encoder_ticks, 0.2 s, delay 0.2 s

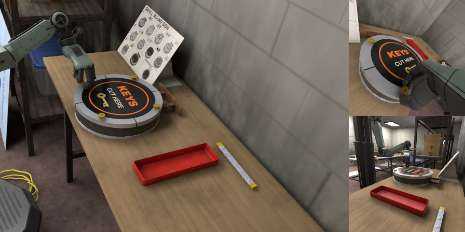R joints -7 5 110 -39 -106 69, 519 -66 99, -1 0 -100, 24 -97 0, 26, tips 20 34 149, 31 80 149, 8 78 150, -13 48 79. Torso joints 708. Base. Camera -54 -1223 908, 57 57 -59, 78 -61 16
1965,2100,3301,1607,839,2838,26,20,34,149,31,80,149,8,78,150,-13,48,79,708,0,0,2048

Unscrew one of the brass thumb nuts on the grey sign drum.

1965,2100,3301,1607,839,2838,19,20,35,149,31,74,150,8,72,150,-13,48,79,708,0,0,2048
